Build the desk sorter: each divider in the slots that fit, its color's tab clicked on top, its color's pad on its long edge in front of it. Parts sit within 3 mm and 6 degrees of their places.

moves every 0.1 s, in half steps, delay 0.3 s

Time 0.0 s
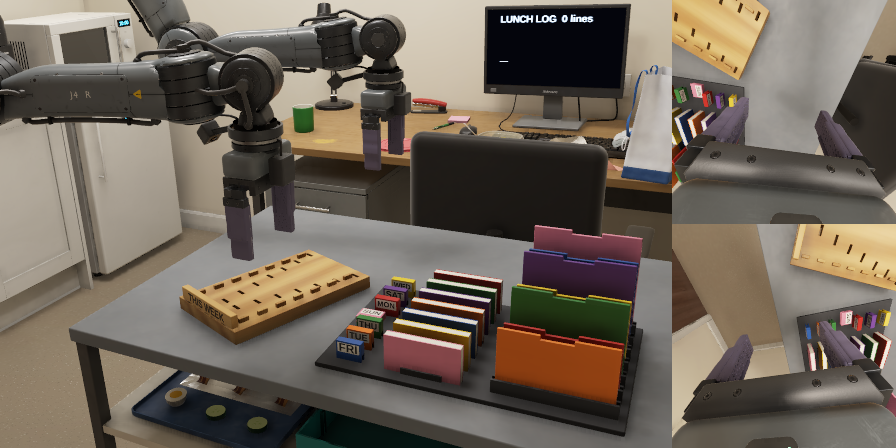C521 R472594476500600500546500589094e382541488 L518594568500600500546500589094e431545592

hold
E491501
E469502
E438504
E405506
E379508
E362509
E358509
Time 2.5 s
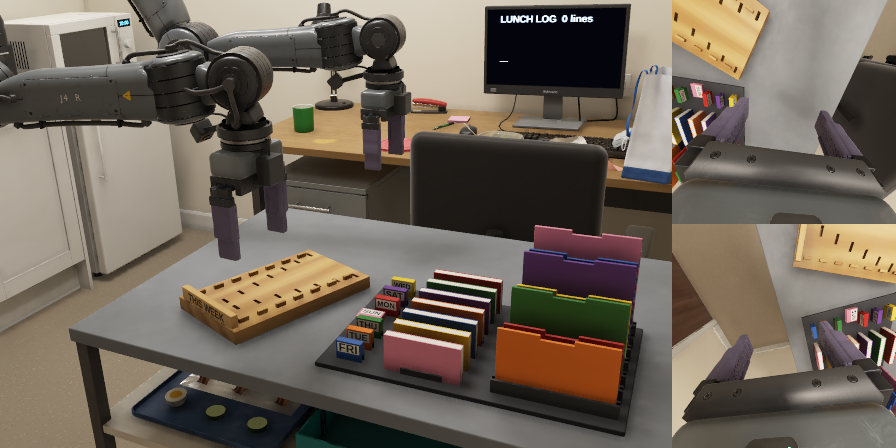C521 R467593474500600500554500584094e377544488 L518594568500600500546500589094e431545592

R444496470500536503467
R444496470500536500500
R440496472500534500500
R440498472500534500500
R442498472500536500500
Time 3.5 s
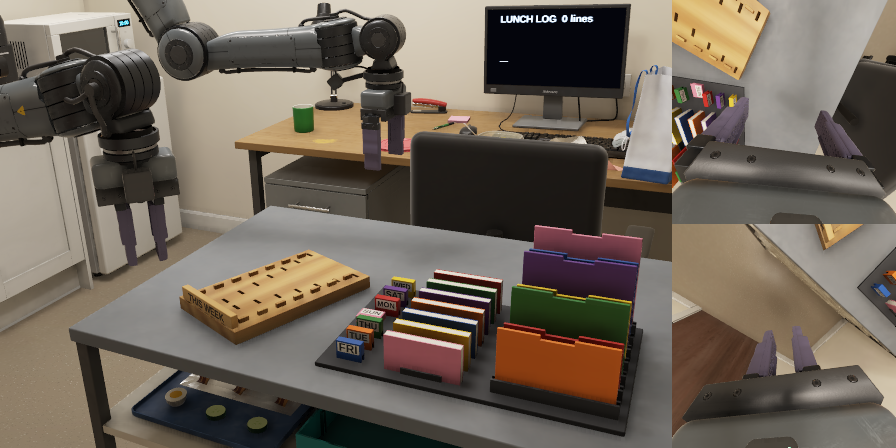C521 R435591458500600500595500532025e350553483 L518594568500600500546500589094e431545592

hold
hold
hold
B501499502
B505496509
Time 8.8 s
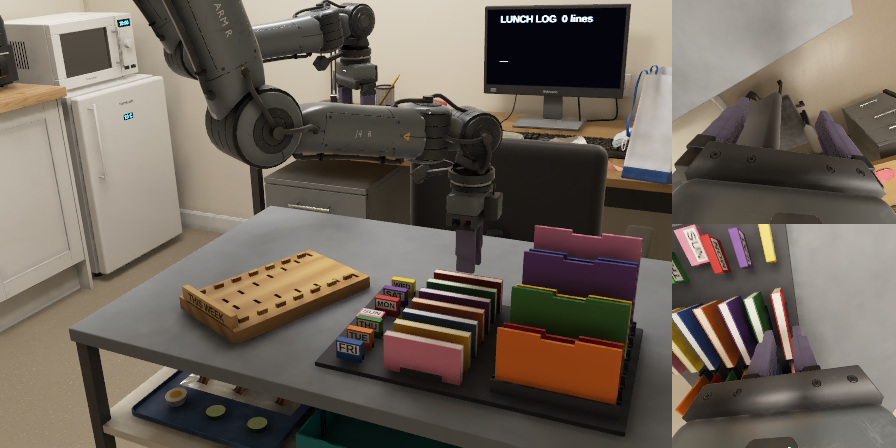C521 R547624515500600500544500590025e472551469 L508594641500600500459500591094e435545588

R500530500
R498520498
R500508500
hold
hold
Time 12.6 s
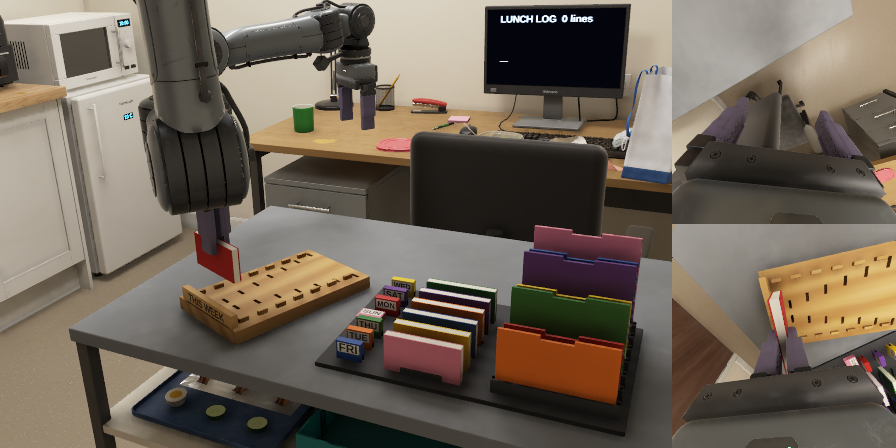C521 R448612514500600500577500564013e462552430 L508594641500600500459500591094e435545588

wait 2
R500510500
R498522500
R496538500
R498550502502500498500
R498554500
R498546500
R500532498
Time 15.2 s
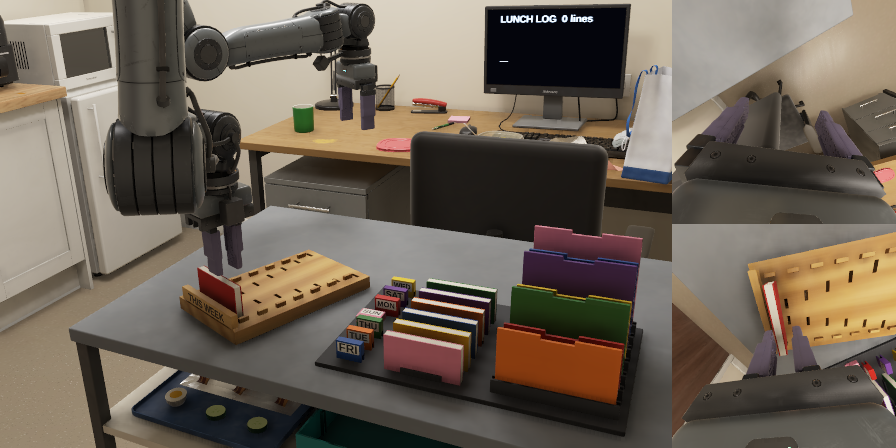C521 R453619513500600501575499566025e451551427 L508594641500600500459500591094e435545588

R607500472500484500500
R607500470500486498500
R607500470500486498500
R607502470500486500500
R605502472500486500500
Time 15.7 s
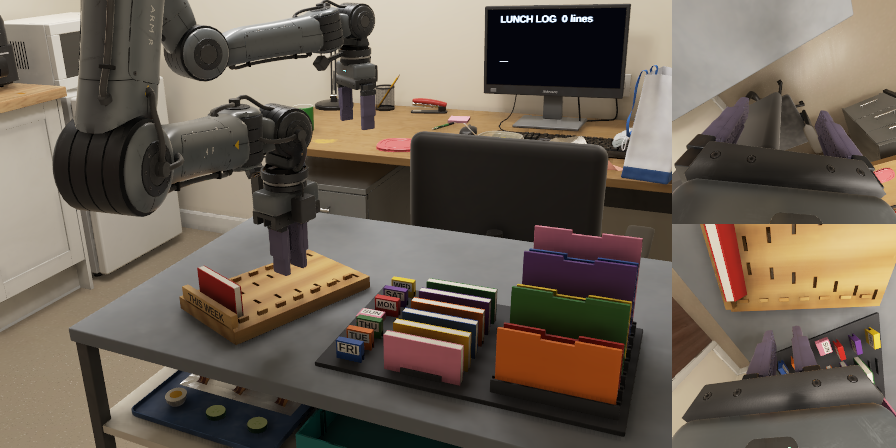C521 R480618506499600500565500576025e440551428 L508594641500600500459500591094e435545588

R607500472500486498500
R607500470500486498500
R603502472498486498500
R597506474498486498500
R583514477500490500500
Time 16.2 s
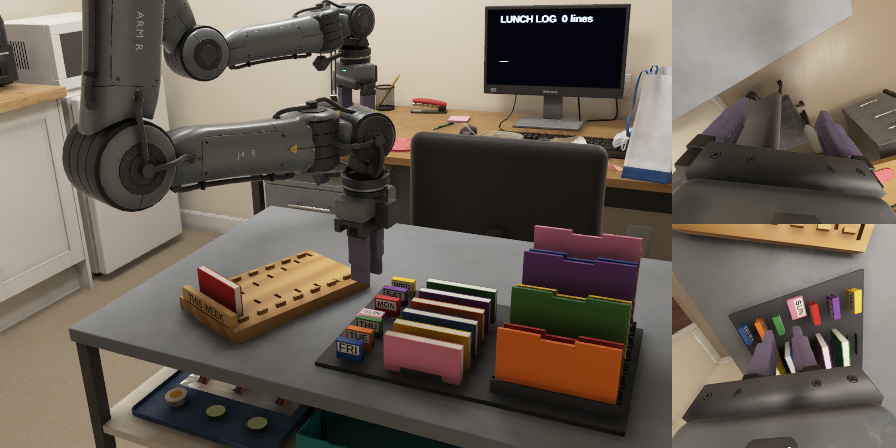C521 R509618498500600501554500584025e439554442 L508594641500600500459500591094e435545588

R561520484500494500500
R536520491
R516518495500498498500
R504512498
hold
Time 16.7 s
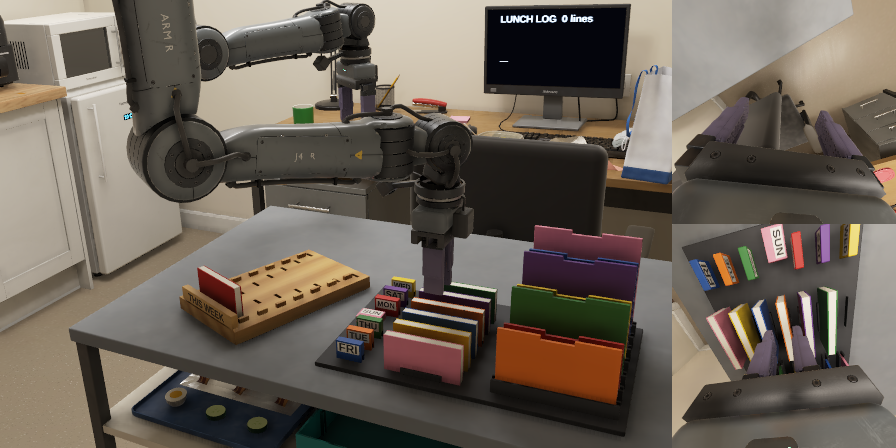C521 R533621491499600500545500589025e452555453 L508594641500600500459500591094e435545588

hold
hold
hold
R500508500
R502518500
R502530500
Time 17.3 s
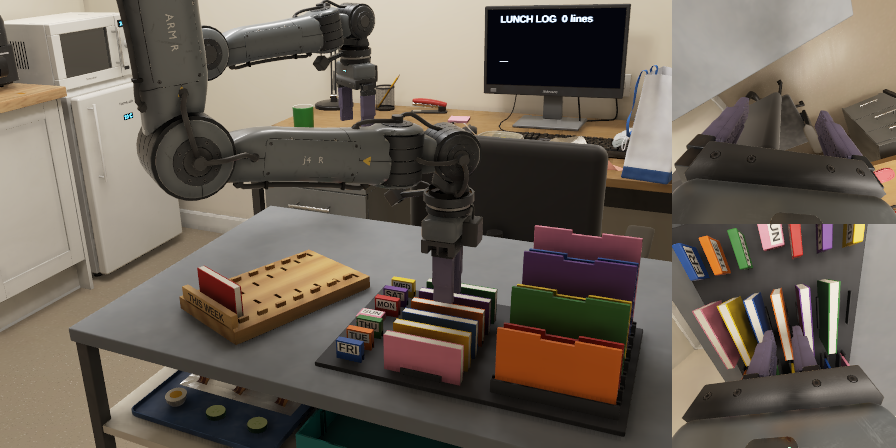C521 R535624490500600500544500590025e453555454 L508594641500600500459500591094e435545588

R500536500500500500484
R500530500
R500518500
R500508500
hold
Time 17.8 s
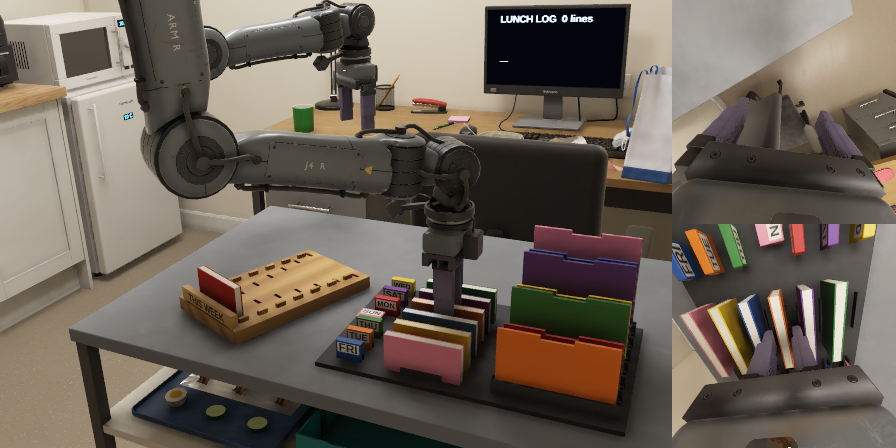C521 R535630490500600500544500590025e454555455 L508594641500600500459500591094e435545588

hold
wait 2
R500492500
R498478500
R494454504
R486434507500504500500
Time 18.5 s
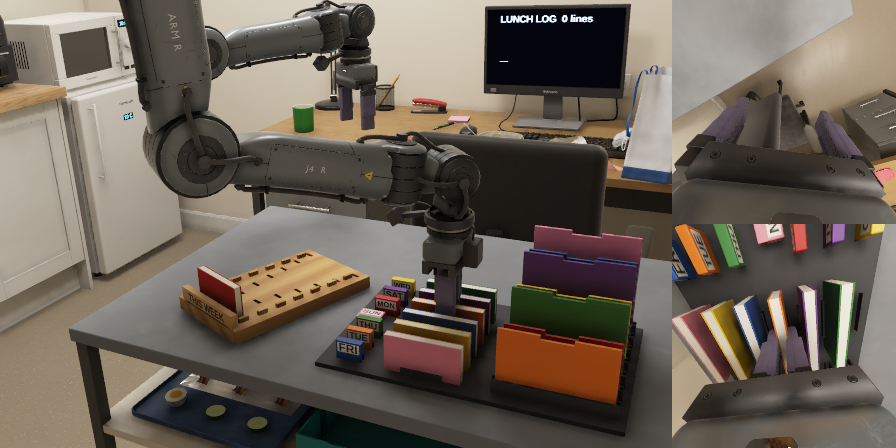C521 R536632490500600500544500590013e455555456 L508594641500600500459500591094e435545588

R465428515500508502500
R445430526500510502500
R425446535500512500500
R412462541500514500500
R404476542500516502500
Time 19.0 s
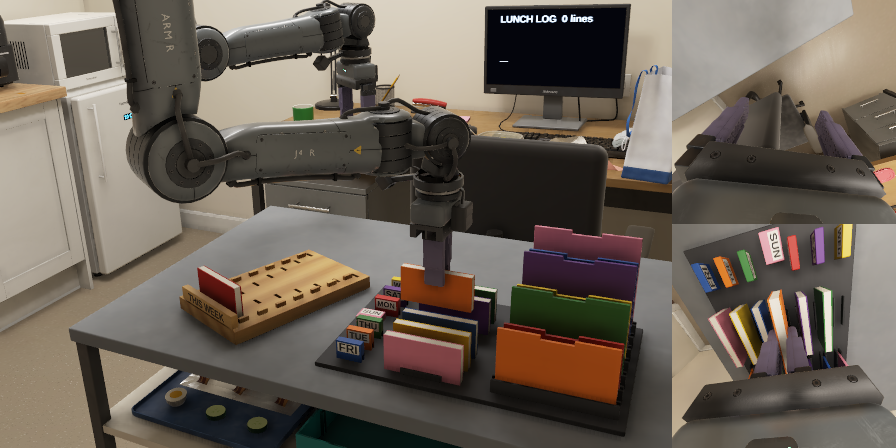C521 R530616493500600500548500588013e451555452 L508594641500600500459500591094e435545588

R402486544500516502500
R400492542500514500500e490492456
R398494538500514500500
R397494534500514500500
R399494530500514500500
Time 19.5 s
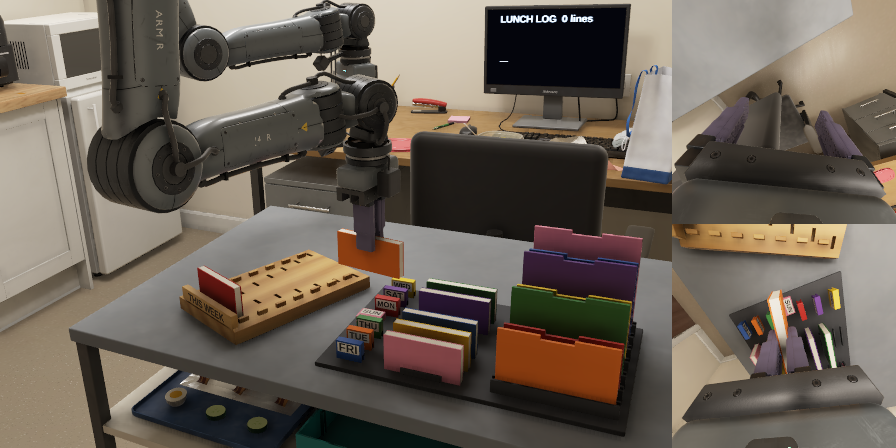C521 R505608504500600500560500580013e446554439 L508594641500600500459500591094e435545588

R399496530500514502500
R397496530502514502500
R399500530502514500500
R407506528500512500500
R425514527500510500500
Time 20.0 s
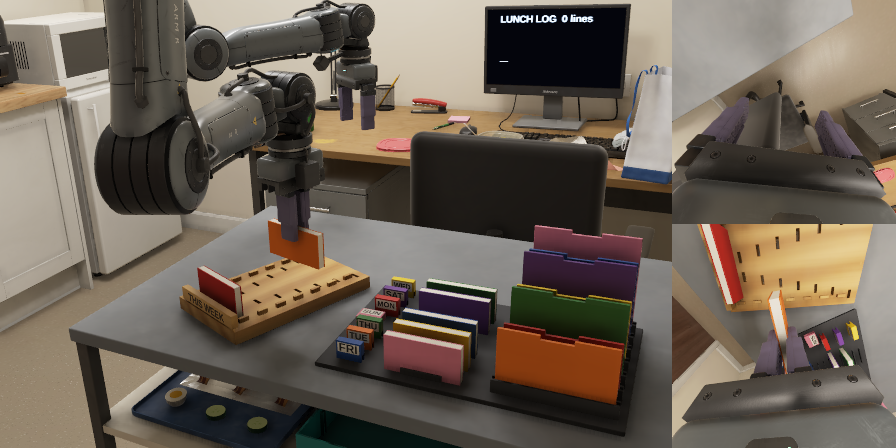C521 R476607513500600499570500572013e451552428 L508594641500600500459500591094e435545588

R443518524500508500500
R465520513
R486518505
R496512502
hold
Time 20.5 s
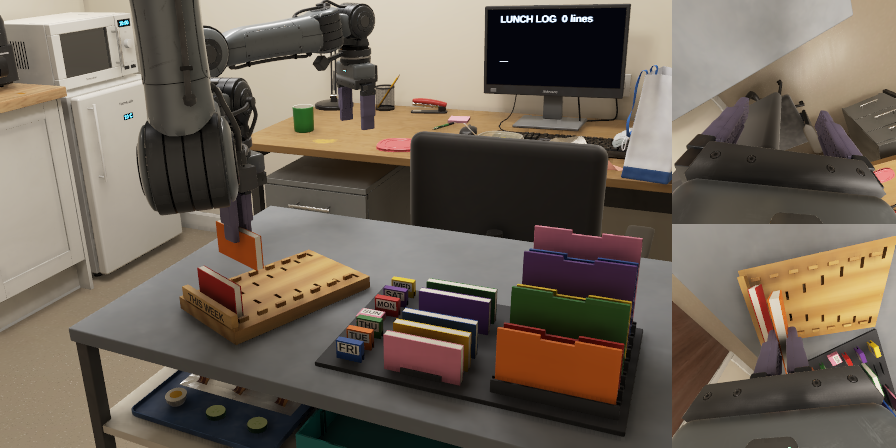C521 R455610520501600499576500564013e459552431 L508594641500600500459500591094e435545588

hold
hold
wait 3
R500508500
R500522500
R500538500
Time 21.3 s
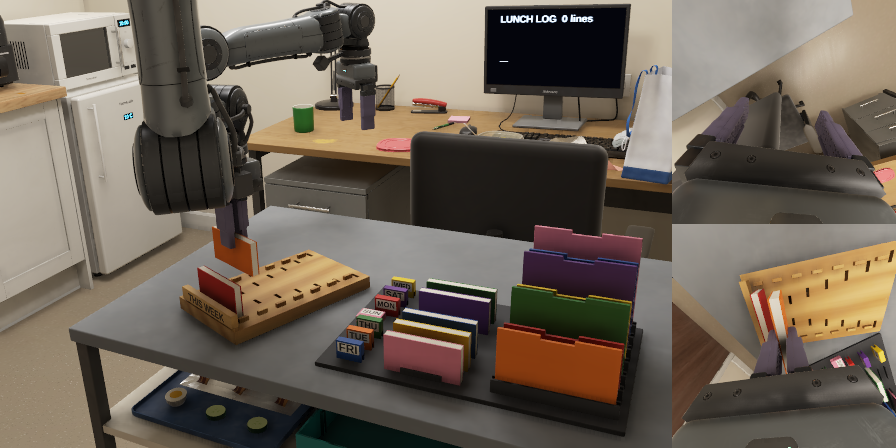C521 R454612520501600500576500564013e458553432 L508594641500600500459500591094e435545588

R500550500
R498552500
R498546500502500500500
R500532500
R500520500500500500512
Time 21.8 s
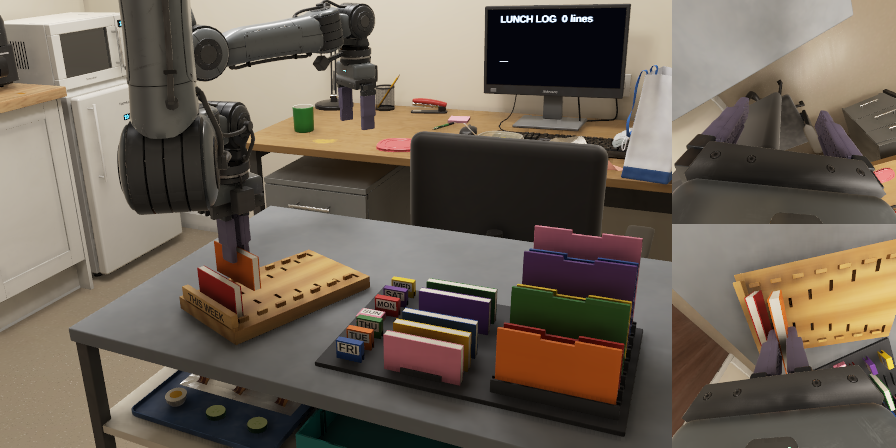C521 R455620520501600499577500564013e453553432 L508594641500600500459500591094e435545588

hold
hold
R500500500
hold
hold
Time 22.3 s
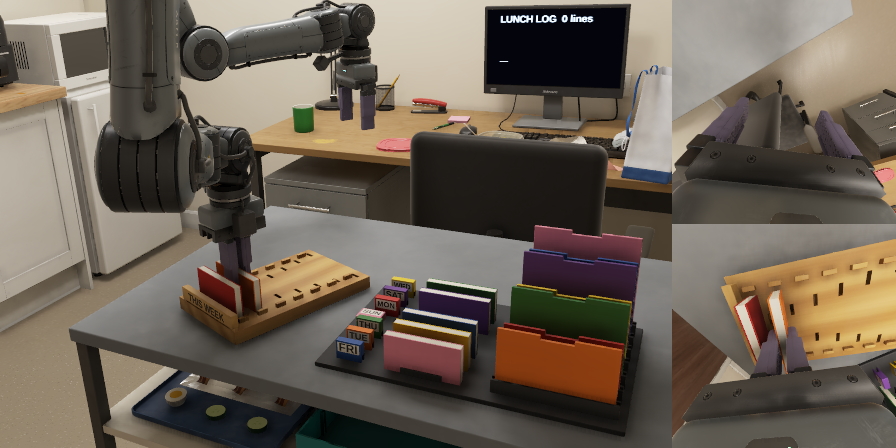C521 R454628520501600500576500564013e448553434 L508594641500600500459500591094e435545588

hold
hold
R500488500
R502476500
R508466496
R514460491500498500500
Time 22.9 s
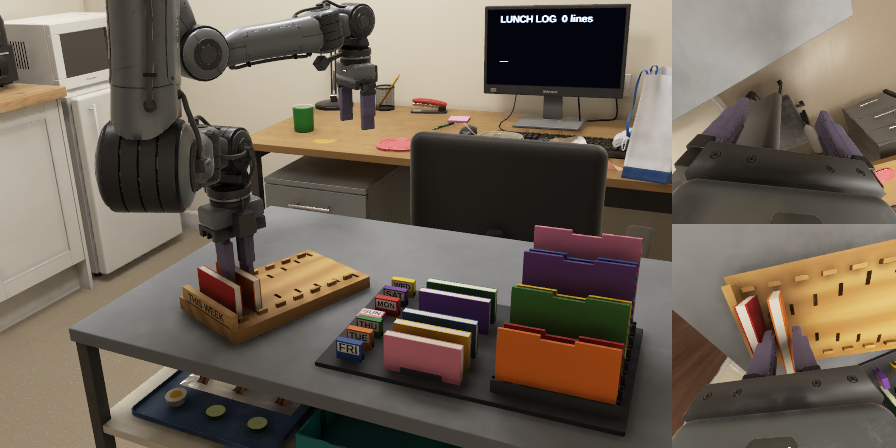C521 R454627520501600500576500564025e448553434 L508594641500600500459500591094e435545588

R533466477500494500500
R556480460500490500500
R570490447500488502500
R576496437500486502500
R579500433500484500500
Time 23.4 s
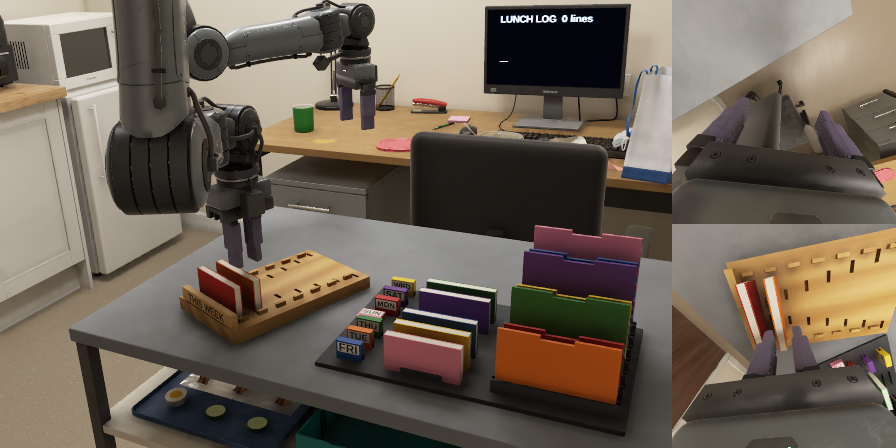C521 R458619518501600500575499566025e452552430 L508594641500600500459500591094e435545588

R579500433500484498500
R584500437500484498500
R590502443500486500500
R594502448498486500500
R594502450498486498500
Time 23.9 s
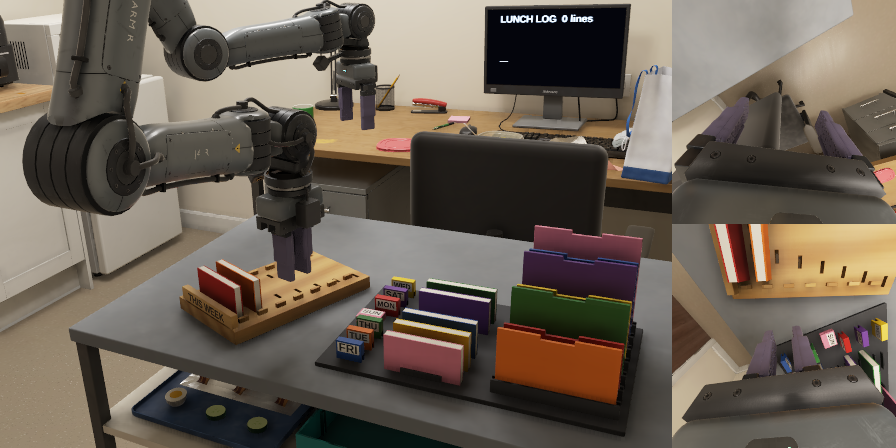C521 R481617499500600501564500577025e436548423 L508594641500600500459500591094e435545588

R596502450500484498500
R594506452500484500500
R590508455500486500500
R586510457500488498500
R571514465498490498500
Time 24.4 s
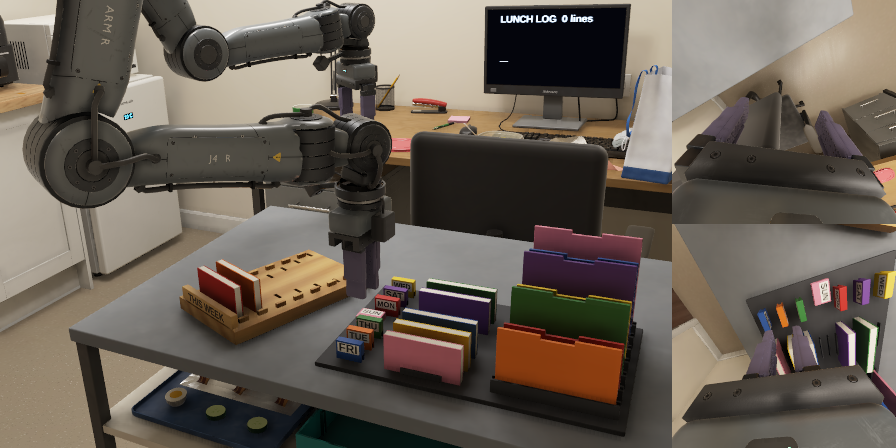C521 R507618484500600501553500585025e429551437 L508594641500600500459500591094e435545588

R555516472498494500500
R535516483
R516514493
R506508496
R502502498
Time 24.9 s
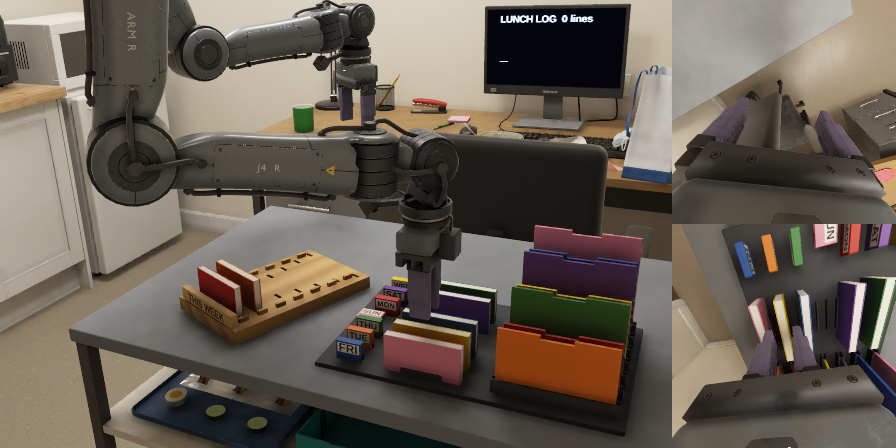C521 R526622475500600500545500589025e440554448 L508594641500600500459500591094e435545588

hold
hold
hold
hold
R500508500
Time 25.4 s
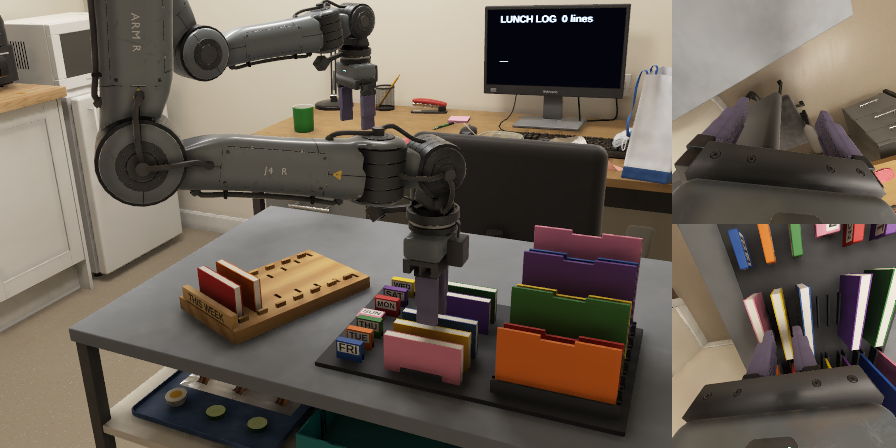C521 R527623474500600500545500589025e442554449 L508594641500600500459500591094e435545588

R498520500
R498530500
R500536500500498500484
R500530500
R500518500
R500508500
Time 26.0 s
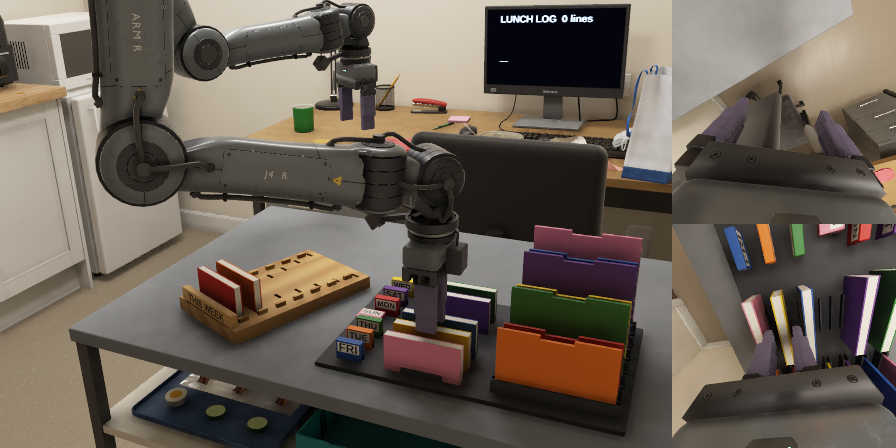C521 R527626474500600500545500589025e442555449 L508594641500600500459500591094e435545588

hold
hold
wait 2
R500488500
R500472500
R498450500500502500500
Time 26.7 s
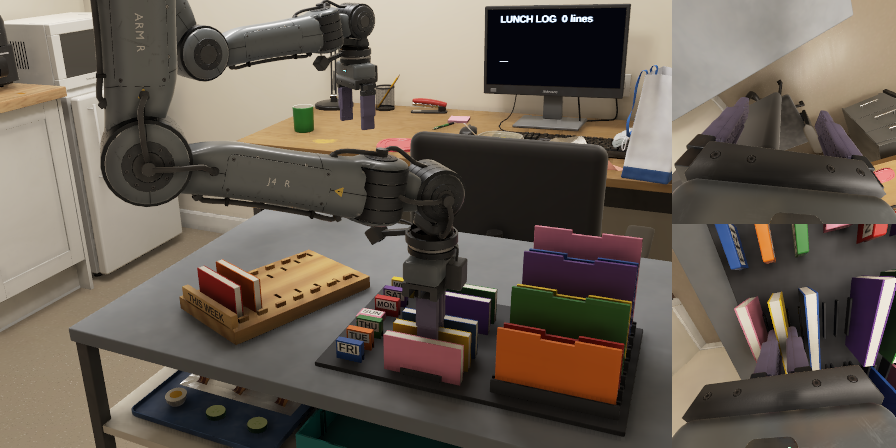C521 R527632474500600500544500590013e443555449 L508594641500600500459500591094e435545588

R492430504500504500500
R476414511500508500500
R459410520500510500500
R437422532500512500500e457490478
R420442539500514502500e453486466
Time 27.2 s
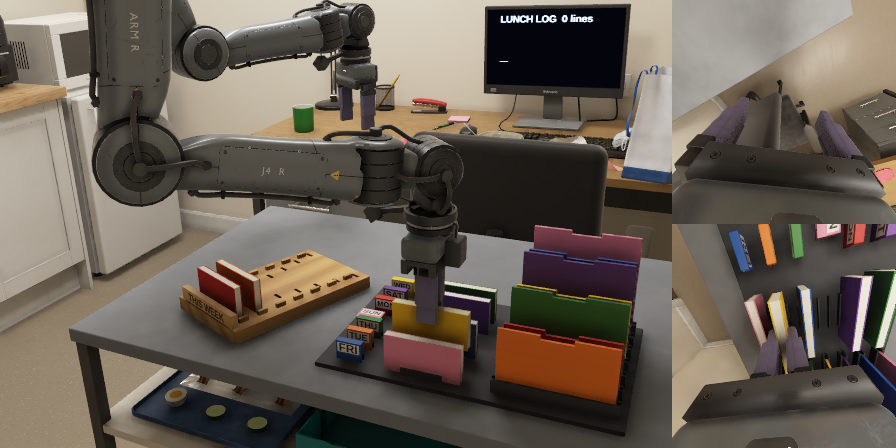C521 R526621474500600500545500589013e440554448 L508594641500600500459500591094e435545588

R408466545500516502500e458482448
R402484550500516500500
R400496552500514500500
R404504556502514502500
R411510567502514502500
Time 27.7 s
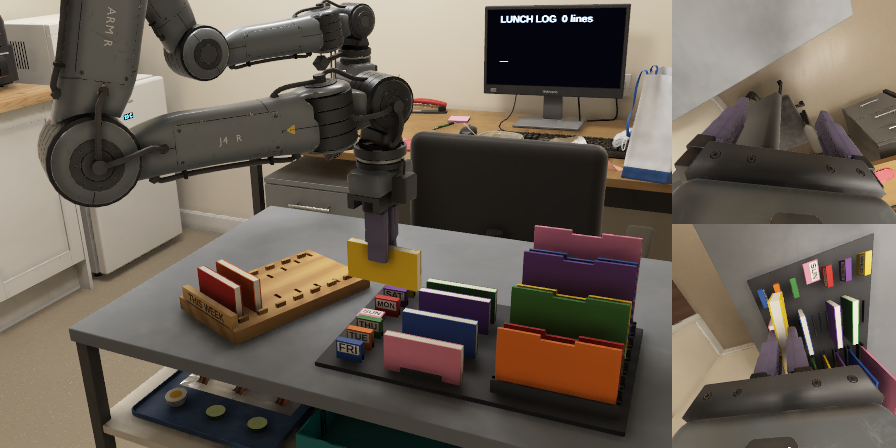C521 R509603483500600500556500583013e429551439 L508594641500600500459500591094e435545588

R417514577502514500500
R425514583500514500500
R427512585500514502500
R429514585502514502500
R433516579502514500500
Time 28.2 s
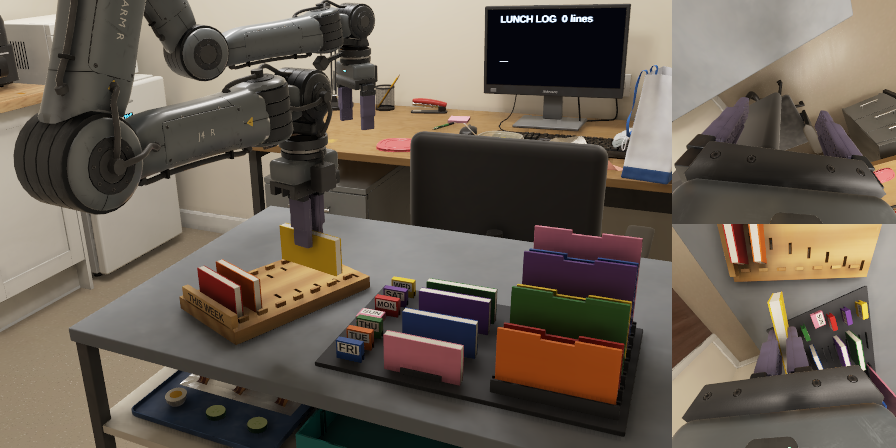C521 R483604500501600500567500574013e436548423 L508594641500600500459500591094e435545588

R445520566500510500500
R458522552500506500500
R473522533
R487520518
R498512506
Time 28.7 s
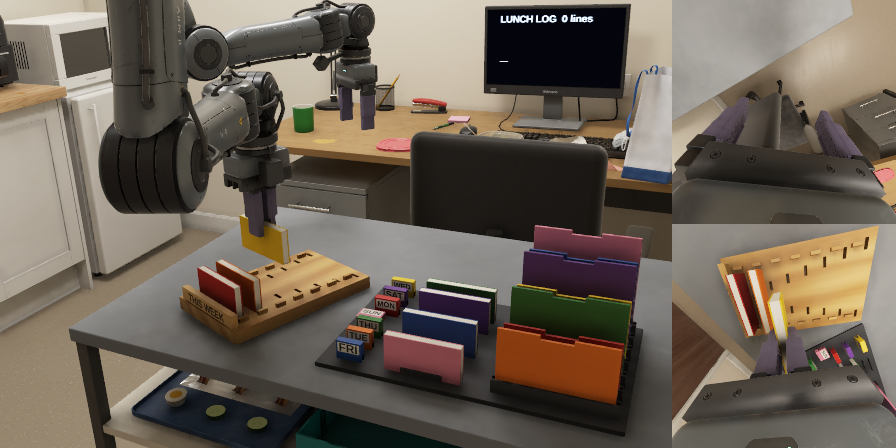C521 R465608521500600500576500566013e451553432 L508594641500600500459500591094e435545588

hold
R500500500500502500500
hold
hold
hold
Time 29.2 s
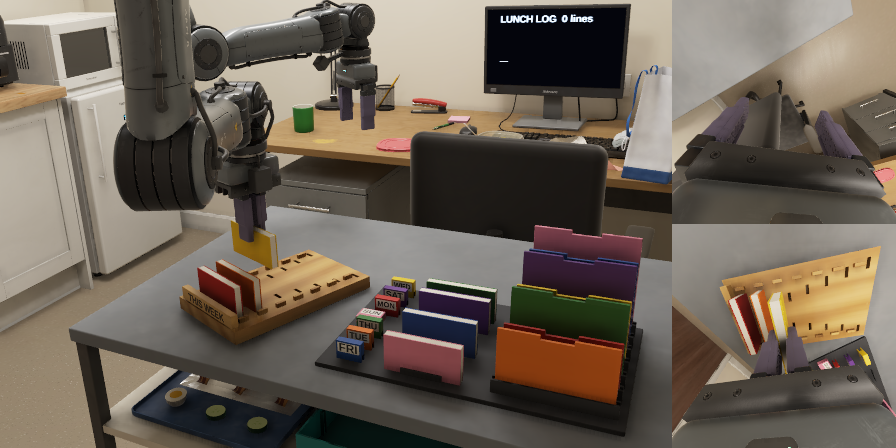C521 R461612526500600500576500565013e452554436 L508594641500600500459500591094e435545588

hold
R500510500
R500522500
R500538500
R500552500
R500554500
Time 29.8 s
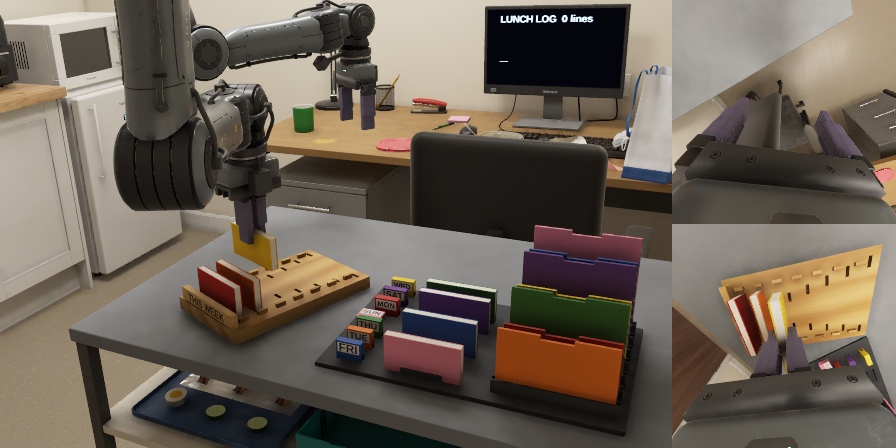C521 R461613526500600500577500564013e452554436 L508594641500600500459500591094e435545588

R500546500
R500532500
R500518502500500500512
R500508500
hold
